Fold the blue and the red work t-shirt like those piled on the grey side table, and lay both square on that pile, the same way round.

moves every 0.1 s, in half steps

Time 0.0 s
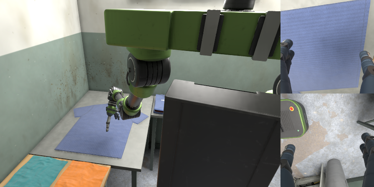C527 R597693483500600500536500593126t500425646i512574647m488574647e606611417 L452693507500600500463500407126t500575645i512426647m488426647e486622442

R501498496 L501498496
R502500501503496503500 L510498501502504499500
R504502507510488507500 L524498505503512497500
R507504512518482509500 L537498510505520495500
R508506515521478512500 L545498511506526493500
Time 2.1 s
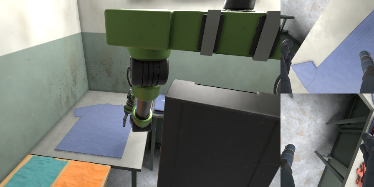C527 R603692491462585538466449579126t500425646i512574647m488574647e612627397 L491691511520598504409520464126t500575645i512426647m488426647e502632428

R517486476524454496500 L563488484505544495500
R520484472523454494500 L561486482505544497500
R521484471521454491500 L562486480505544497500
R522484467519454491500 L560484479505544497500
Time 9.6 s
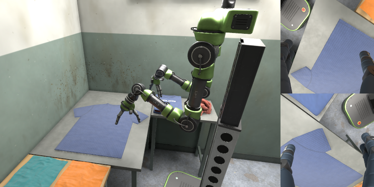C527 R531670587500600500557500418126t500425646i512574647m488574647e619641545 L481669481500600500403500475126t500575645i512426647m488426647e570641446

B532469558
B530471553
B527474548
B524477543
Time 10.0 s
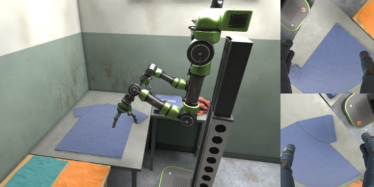C527 R509670589500600500569500428126t500425646i512574647m488574647e602641561 L477669476500600500409500460126t500575645i512426647m488426647e570641456

B520480537
B517483531
B513487525
B510490519
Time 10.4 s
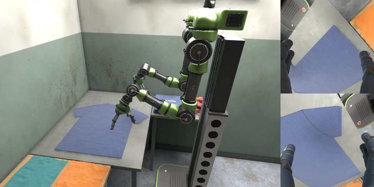C527 R496670588500600500576500435126t500425646i512574647m488574647e592641570 L474669473500600500413500451126t500575645i512426647m488426647e569641462

B507493512
B503496506
hold
hold
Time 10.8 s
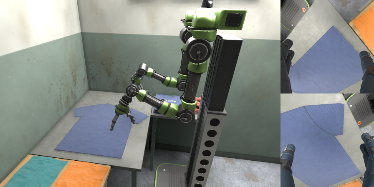C527 R493670588500600500577500437126t500425646i512574647m488574647e589641572 L474669472500600500414500449126t500575645i512426647m488426647e569641463

hold
hold
hold
hold
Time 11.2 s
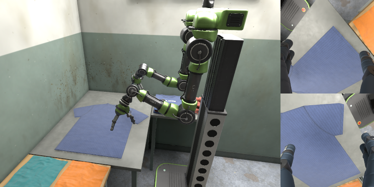C527 R493669588500600500577500437126t500425646i512574647m488574647e589641572 L474669472500600500414500449126t500575645i512426647m488426647e569641463

hold
hold
hold
R502500499 L502500499
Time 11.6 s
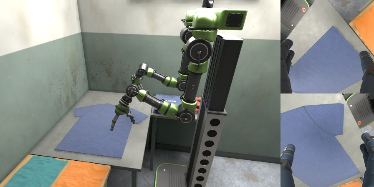C527 R493669588500600500577500437126t500425646i512574647m488574647e589641572 L474669472500600500414500449126t500575645i512426647m488426647e569641463

R502506501e498508499 L502506501e498508499
R502518501e498520499 L502518501e498520499
R502534501e498536499 L502534501e498536499
R502548501e498548499 L502548501e500548500
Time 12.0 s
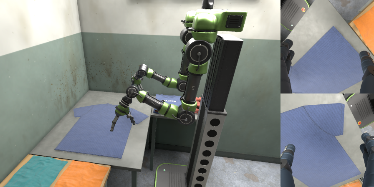C527 R493672588500600500577500437126t500425646i512574647m488574647e589643572 L474672472500600500414500449126t500575645i512426647m488426647e569643463

R502560499e500554500 L502560499e502554501
R502566499e502556501 L502566499e502556499
R502564499e502556501 L502564499e502556501
R502562501e500556500 L502560501e500556500
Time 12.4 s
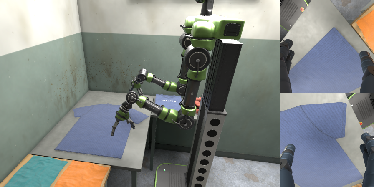C527 R493682588500600500577500437126t500425646i512574647m488574647e589652572 L474682472500600500414500449126t500575645i512426647m488426647e569652463

R502558501e500556500 L502558501e500556500
R502556501e498556499 L502556501e498556499
R502556501e498556499 L502556501e500556500
R502552501e498556499 L502554501e498556499
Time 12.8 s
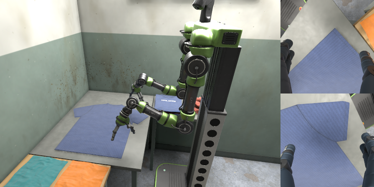C527 R493691588500600500577500437126t500425646i512574647m488574647e589661572 L474691472500600500414500449126t500575645i512426647m488426647e569661463

R502554499e498556499 L502554499e498556499
R502552499e498556499 L502552499e498556501
R502552499e498556499 L502552499e498556499
R502554501e498556499 L502554501e498556499
